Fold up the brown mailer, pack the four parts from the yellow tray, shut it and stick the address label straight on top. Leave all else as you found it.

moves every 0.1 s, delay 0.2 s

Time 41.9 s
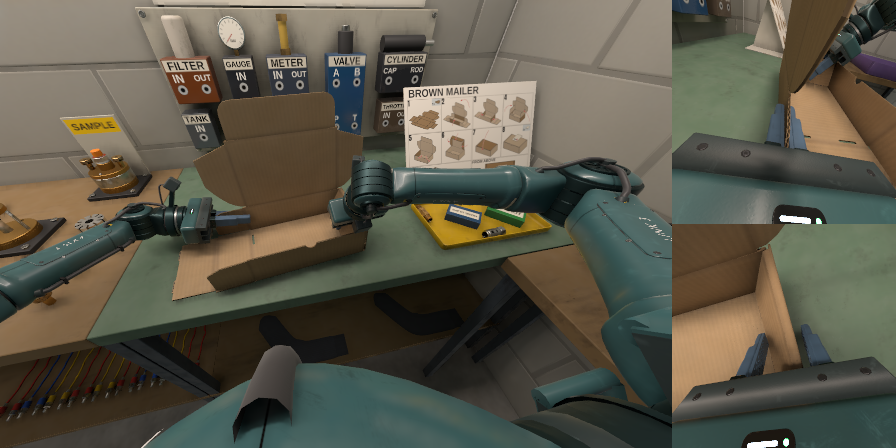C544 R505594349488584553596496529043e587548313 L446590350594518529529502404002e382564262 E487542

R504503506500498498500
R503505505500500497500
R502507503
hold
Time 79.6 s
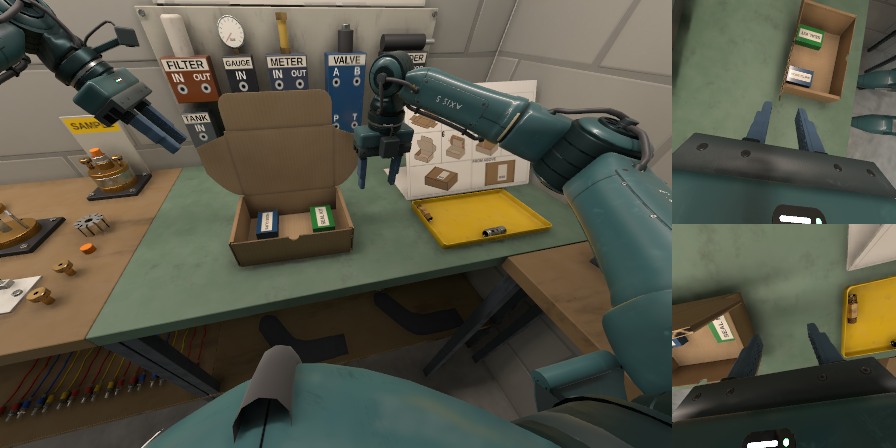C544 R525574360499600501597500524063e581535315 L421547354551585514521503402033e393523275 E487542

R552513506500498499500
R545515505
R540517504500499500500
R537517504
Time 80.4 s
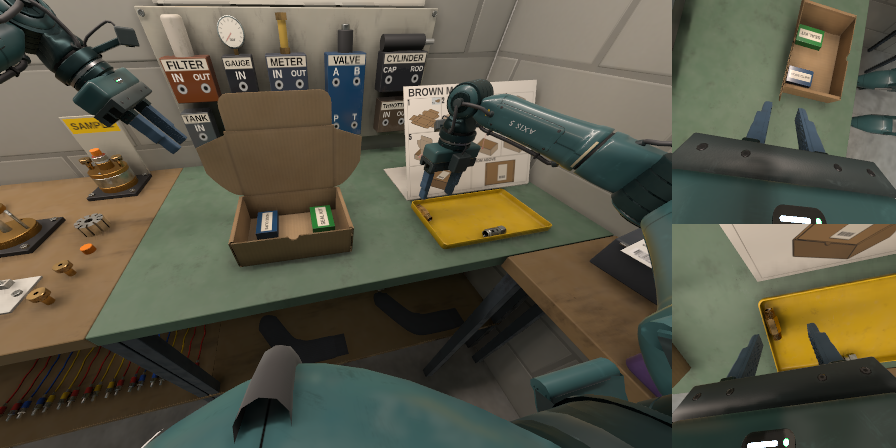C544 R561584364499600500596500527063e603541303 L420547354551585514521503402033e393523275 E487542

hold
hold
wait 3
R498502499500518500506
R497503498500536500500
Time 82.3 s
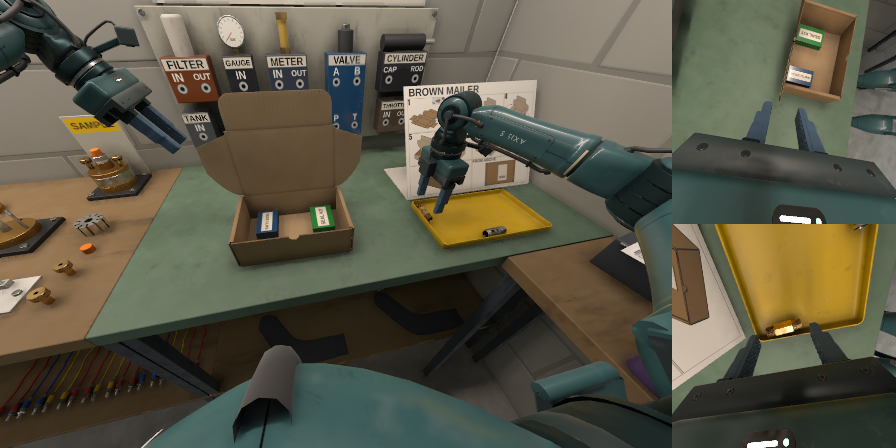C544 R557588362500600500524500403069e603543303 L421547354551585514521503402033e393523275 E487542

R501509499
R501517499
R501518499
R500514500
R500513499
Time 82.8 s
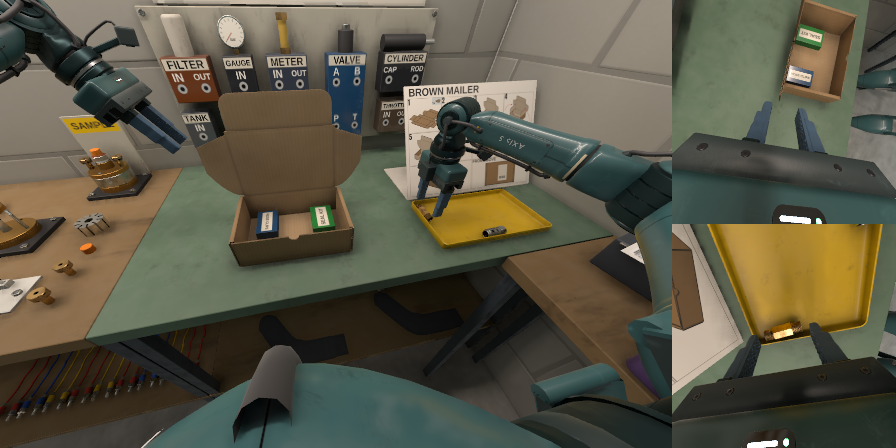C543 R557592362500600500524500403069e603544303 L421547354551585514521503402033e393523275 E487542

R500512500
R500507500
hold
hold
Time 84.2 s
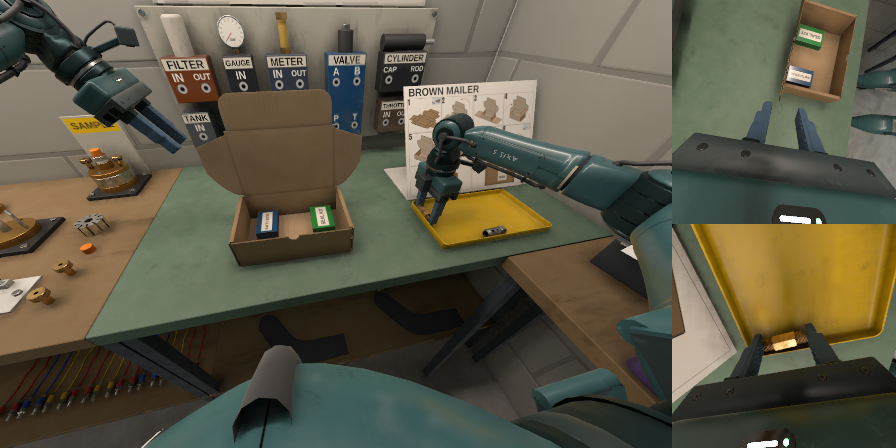C544 R557598362500600500524500403058e604546302 L421547354551585514521503402033e393523275 E487542

R493460498
R485456494500501500500
R469461488500502500500e488483509
R454470483500502500500
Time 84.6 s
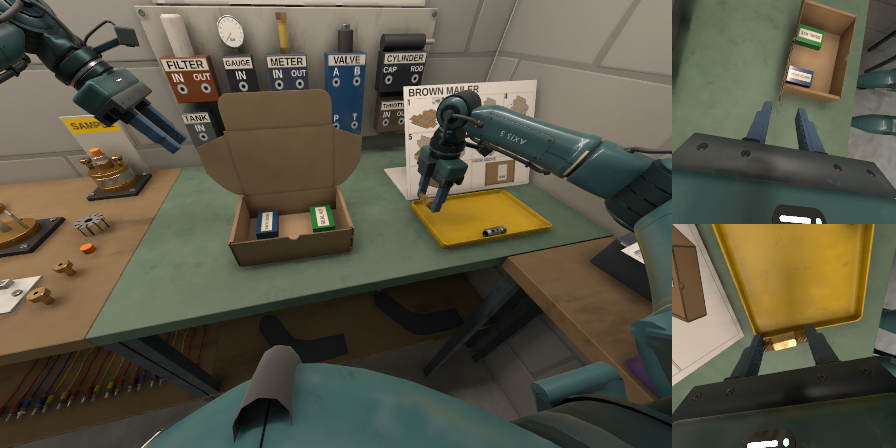C544 R555586361500600500524500403057e603543303 L421547354551585514521503402033e393523275 E487542

R444482480
R440490479500501500500
R439494481500502500500
R439495483
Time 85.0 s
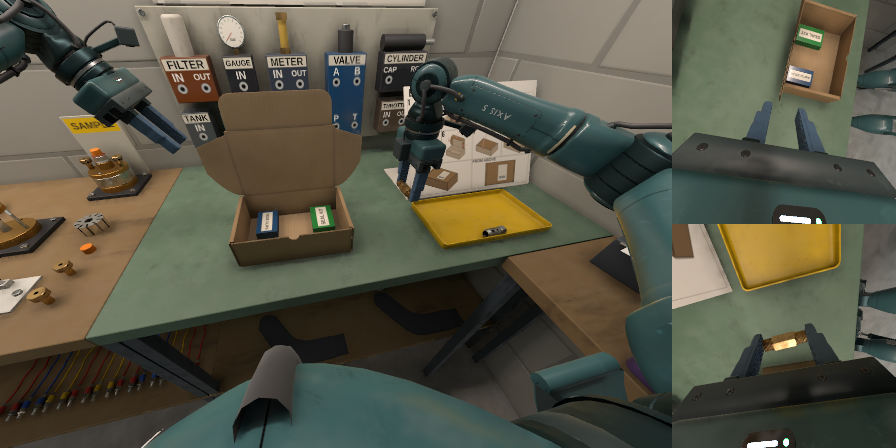C544 R536575353501600500522500402057e596537308 L421547354551585514521503402033e393523275 E487542

R440497487
R443498490
R444500492
R444500494500501501500
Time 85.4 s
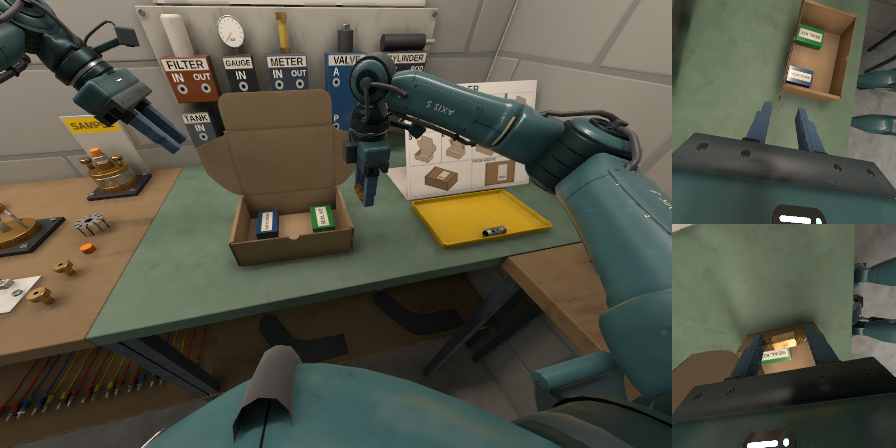C544 R510573346501600500520500402057e579536316 L421547354551585514521503402033e393523275 E487542

R443501494
R444502494
R447507494
R454514495
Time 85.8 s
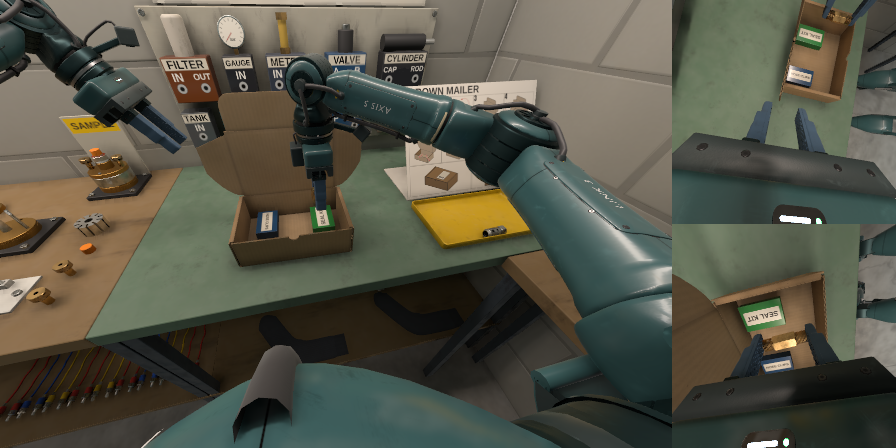C544 R486573343500600499519499402057e558534320 L421547354551585514521503402033e393523275 E487542

R472527497501500500500
R489538500
R499543501
R501542500
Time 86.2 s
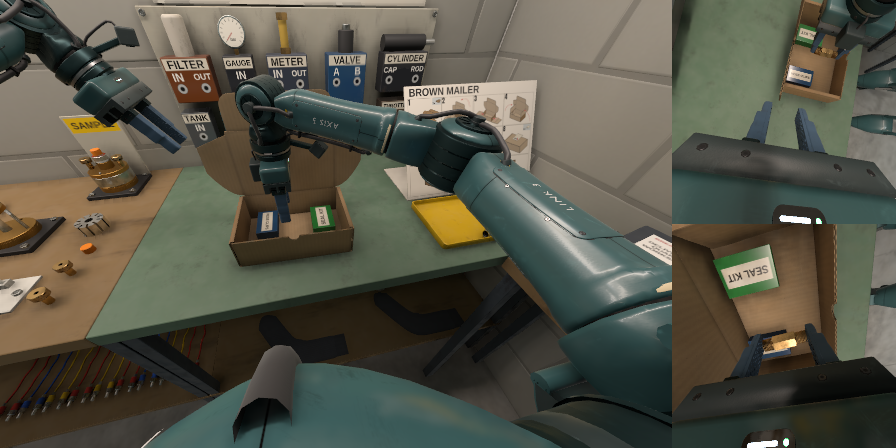C543 R470581341501600500519500402057e541536319 L421547354551585514521503402033e393523275 E487542

R501532499
R501522500
R501510501
R500503500
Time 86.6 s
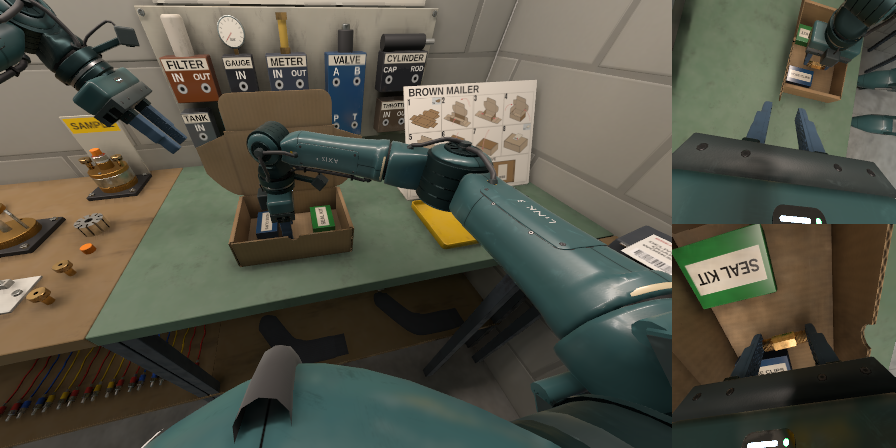C544 R470597341500600500519500402057e542545320 L421547354551585514521503402033e393523275 E487542

hold
hold
R500500500500500500515
hold
R500498500
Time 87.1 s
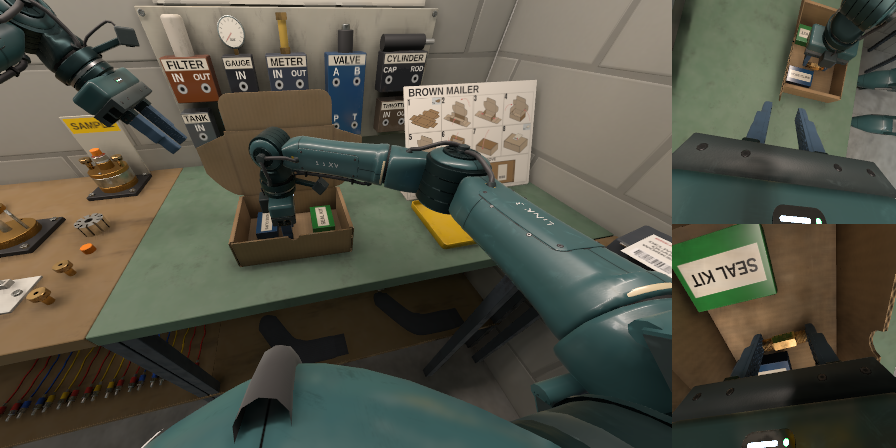C544 R470598341500600500519500402058e542546320 L421547354551585514521503402033e393523275 E487542

R500492500
R500474500
R500456500
R503446500
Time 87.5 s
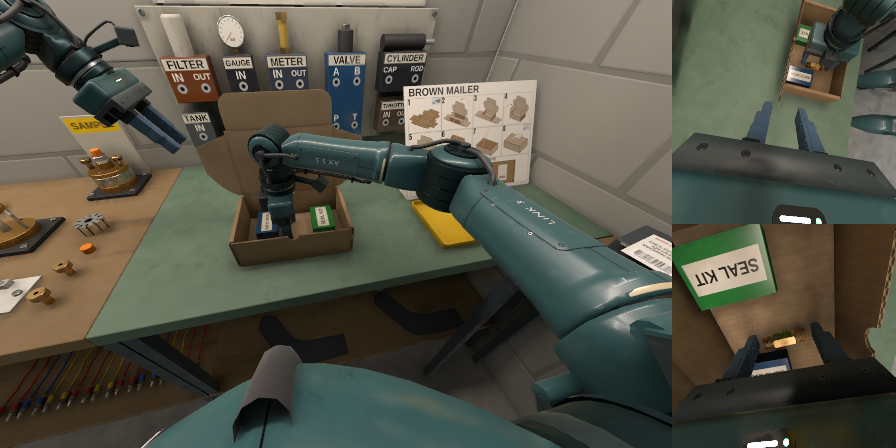C544 R470596341500600500519500402072e542545320 L421547354551585514521503402033e393523275 E487542

R510450500500498500500
R532465501500487500500
R554482501499476500500
R566495502499472500500e563498499
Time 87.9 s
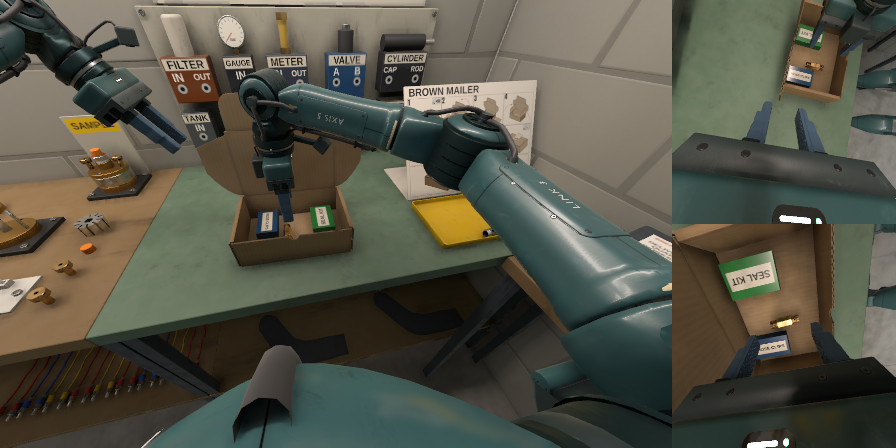C543 R473575341500600500523500403072e543535320 L421547354551585514521503402033e393523275 E487542

R569499501499471500500e568492492
R569501500499471500500
R569502500499471499500
R569504501499470499500
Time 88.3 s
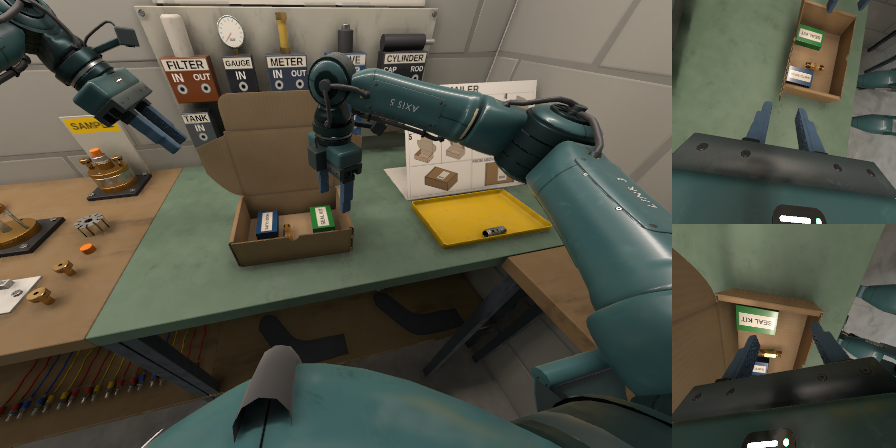C544 R500572342500600500559501419072e567533319 L421547354551585514521503402033e393523275 E487542

R569504501500468500500
R568504500500468500500
R569504500499467499500
R568504501499467499500
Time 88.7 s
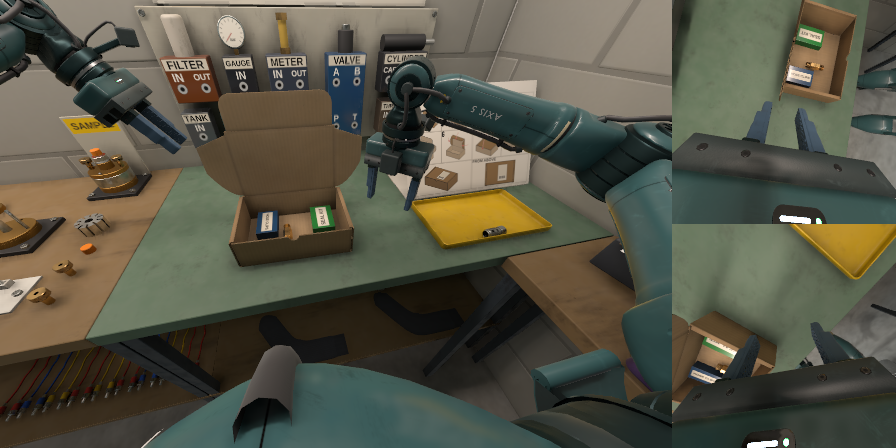C544 R530574343499600501589501454072e592535310 L421548354551585514521503402033e393523275 E487542

R566506501499468499500
R560507500500474499500
R551507500500482500500
R544508501500489500500
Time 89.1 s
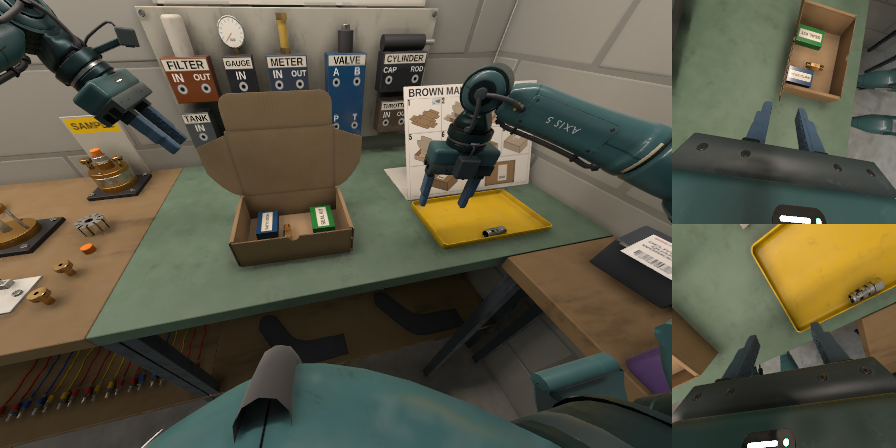C544 R558576343500600500600500498072e611538295 L421547354551585514521503402033e393523275 E487542

R541509501500493499500
R540510500500494499500
R540511500500494499500
R539511501500494500500
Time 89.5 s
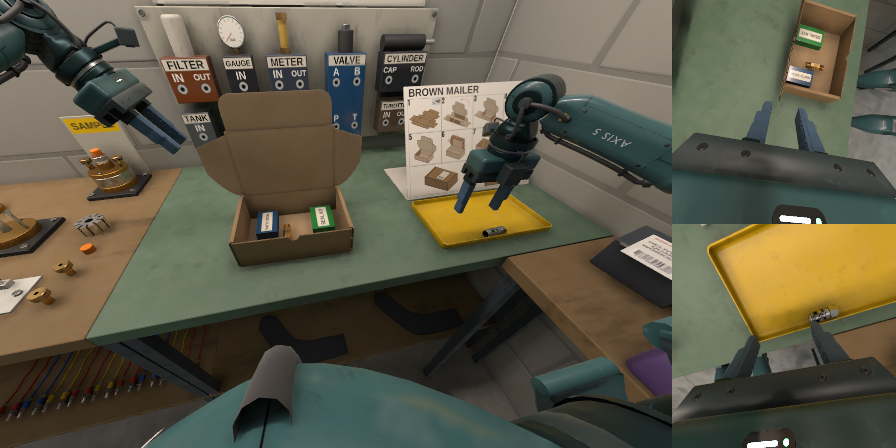C544 R577579344500600500599500514072e619540284 L421548354551585514521503402033e393523275 E487542

R537510500500495500500
R523506500500497500500
hold
hold
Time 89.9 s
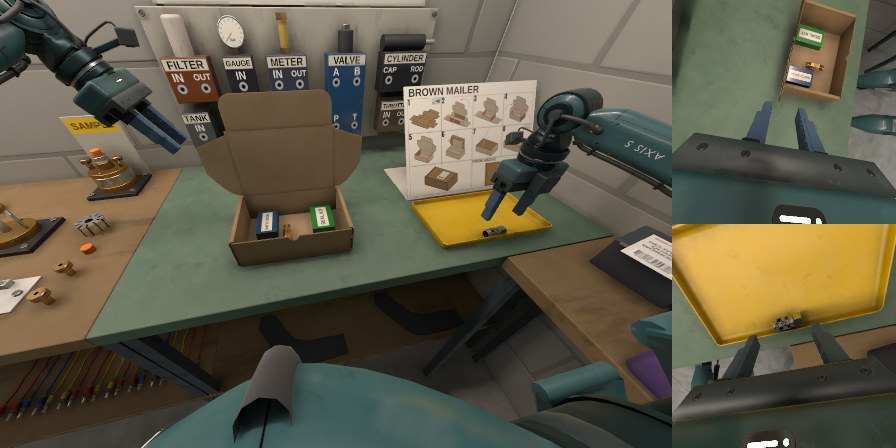C544 R593584344500600500598500522072e624541277 L421547354551585514521503402033e393523275 E487542

hold
R496511501500499499497
R493522502
R493525501500499500500
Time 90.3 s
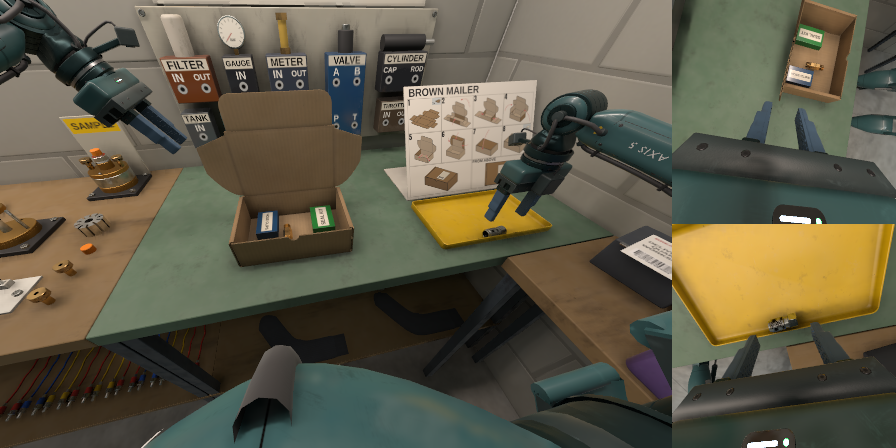C544 R593584344500600500597500522072e624541276 L421547354551585514521503402033e393523275 E487542

R496522501
R499520500
R500518500
R500511500
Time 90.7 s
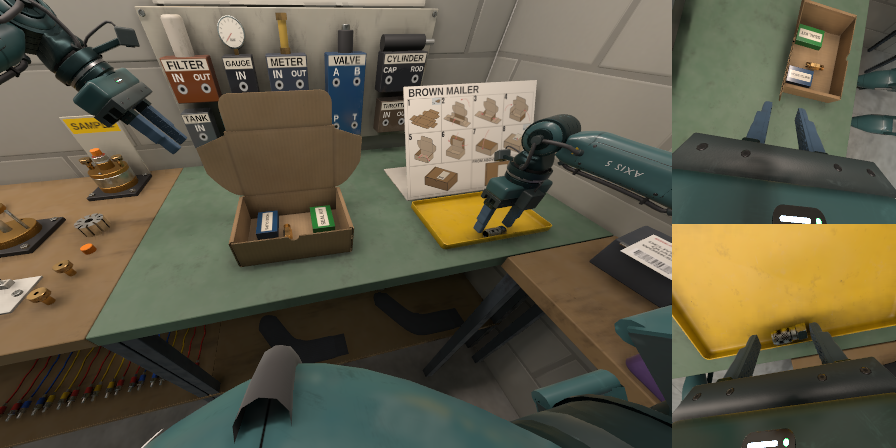C543 R591594345500600500597500524069e624543276 L421547354551585514521503402033e393523275 E487542

hold
hold
hold
R500500500500500500492
hold
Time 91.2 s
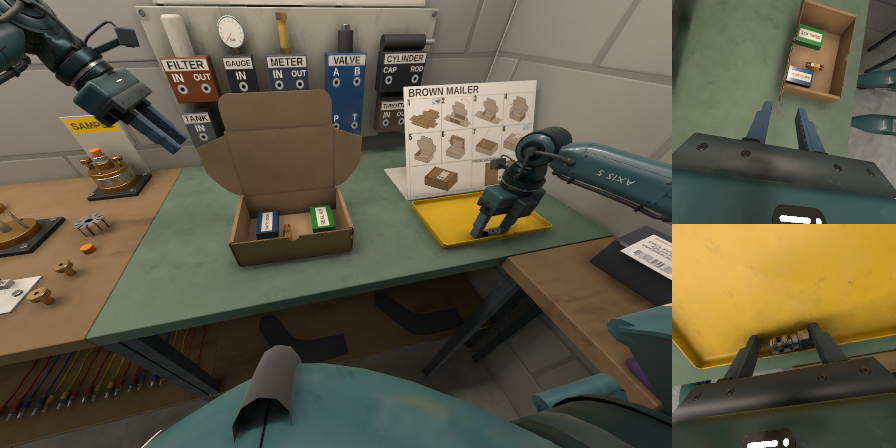C544 R591598345500600500597500524069e624543276 L421548354551585514521503402033e393523275 E487542

R500500500500500500492
hold
R500500500500500500492
hold
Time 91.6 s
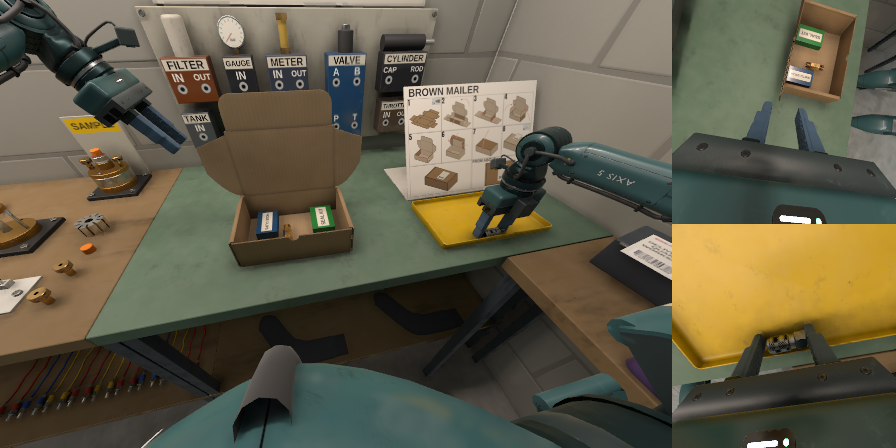C544 R591598345500600500597500524056e624543276 L421548354551585514521503402033e393523275 E487542

R500500500500500500492
hold
hold
hold
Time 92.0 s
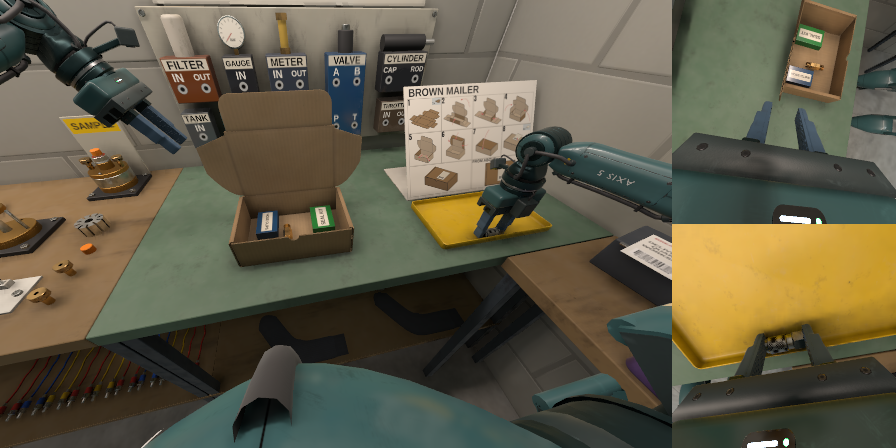C544 R591598345500600500597500524050e624543276 L421548354551585514521503402033e393523275 E487542

R499492500
R499479500
R493465501500507500500e498492505 Le500501500
R483456501500520500500
R468458502500529500500
R453469502500534500500
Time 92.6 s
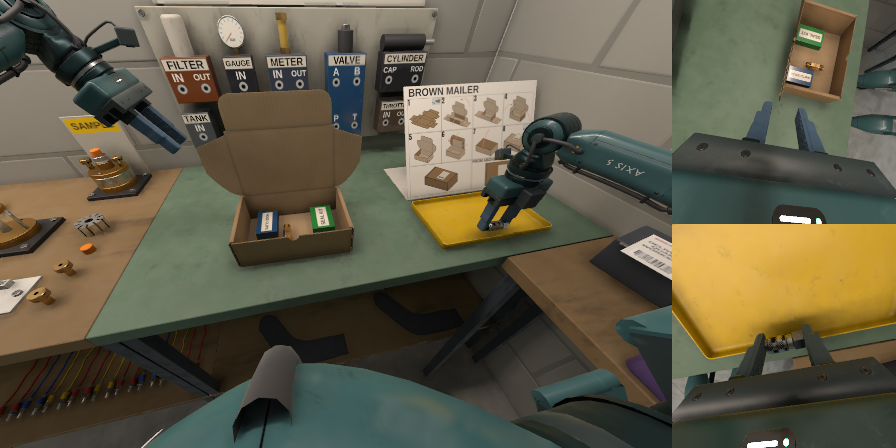C544 R590590345500600500598500520050e623542277 L420547354551585514521503402033e393523275 E487542

R442481503500534500500
R435489504500532500500
R432493504500531500500e469492537
R431495503500532501500
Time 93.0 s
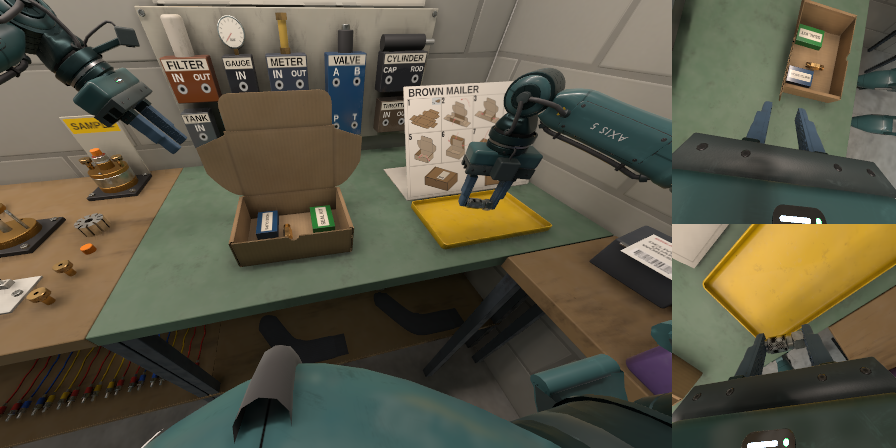C544 R572577345501600500597500474050e617539288 L421547354551585514521503402033e393524275 E487542

R432495503501532501500
R432496503501531501500
R433496502501529500500
R435497500500525500500
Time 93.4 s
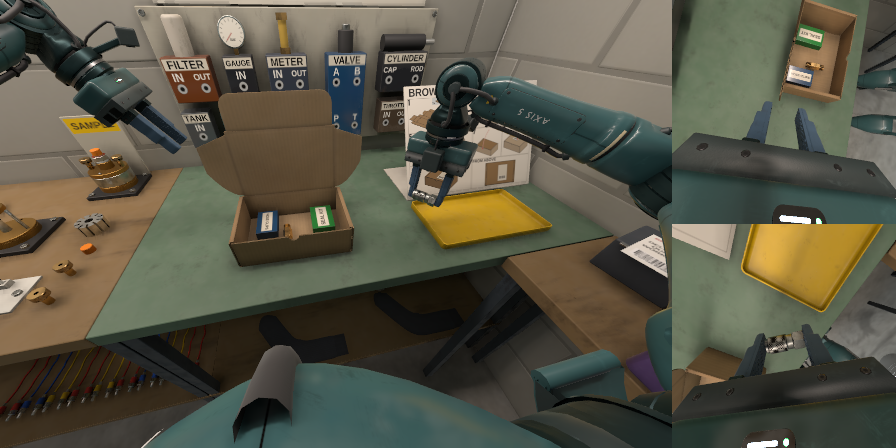C544 R543574346500600500575499434050e602536303 L421547354551585514521503402033e393524275 E487542

R437498499501521501500
R440499498501517501500
R441500497501514500500e450493514
R441501496500513500500e449492510
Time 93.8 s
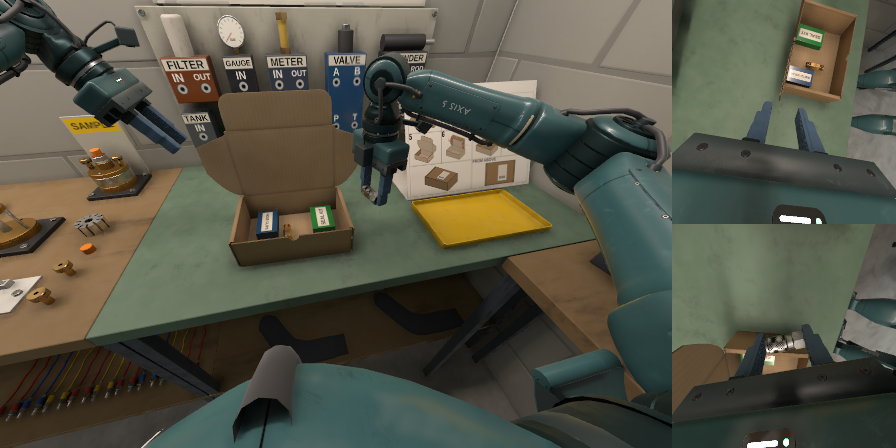C544 R515573346500600500546500411050e581534315 L421547354551585514521503402033e393524275 E487542

R442503496500512501500
R444507496501512501500
R458518496501509500500
R478532498
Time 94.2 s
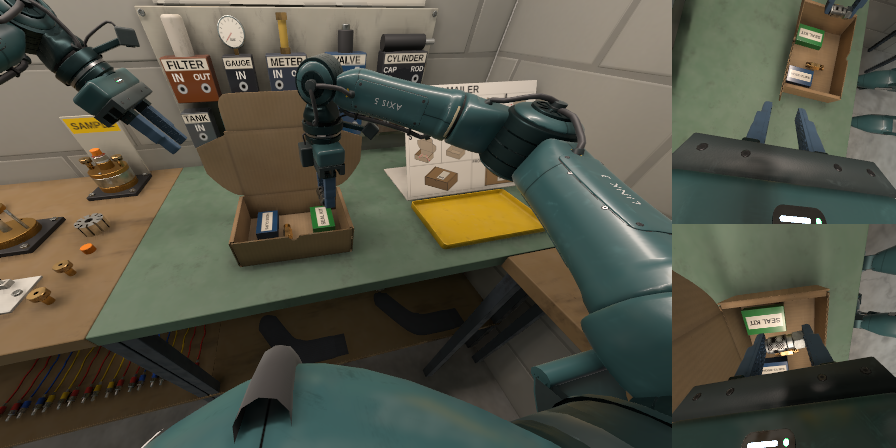C544 R489573344500600499527499404050e559532320 L421547354551585514521503402033e393524275 E487542

R494542500500501501500
R500546500
R501539500500500500500
R501529500
